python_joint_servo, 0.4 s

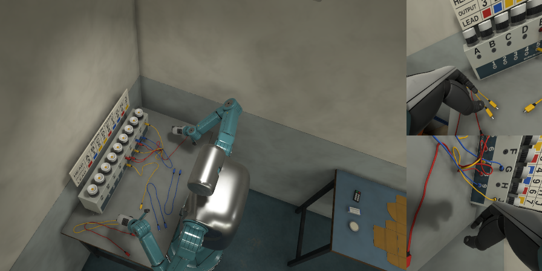R joints 9 93 -48 129 -6 -59 45, 377 -494 125, 22 -73 -64, 92 37 -10, 13, tips 15 28 124, 15 66 125, 7 44 74. L joints 6 29 -15 135 18 -82 47, 416 186 136, 9 -31 -94, -99 -15 -5, 12, tips 15 -28 124, 15 -66 125, 6 -44 74. Torso joints 348. Base. Camera 76 561 1726, 6 -55 -83, -94 -31 14
right.servo_j([0.162, 1.624, -0.837, 2.256, -0.098, -1.023, 0.782])
right.gripper.move(0.013)
right.move_thumb(0.015, 0.028, 0.124)
right.move_index(0.015, 0.066, 0.125)
right.move_middle(0.007, 0.044, 0.074)
left.servo_j([0.104, 0.503, -0.259, 2.357, 0.317, -1.427, 0.825])
left.gripper.move(0.012)
left.move_thumb(0.015, -0.028, 0.124)
left.move_index(0.015, -0.066, 0.125)
left.move_middle(0.006, -0.044, 0.074)
torso.move(0.348)
base.move(0.000, 0.000, 0.000)

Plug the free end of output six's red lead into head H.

right.servo_j([0.116, 1.483, -0.879, 2.203, -0.120, -1.388, 1.032])
right.gripper.move(0.012)
right.move_thumb(0.016, 0.028, 0.124)
right.move_middle(0.007, 0.043, 0.073)
left.move_index(0.015, -0.066, 0.126)
left.move_middle(0.006, -0.043, 0.074)
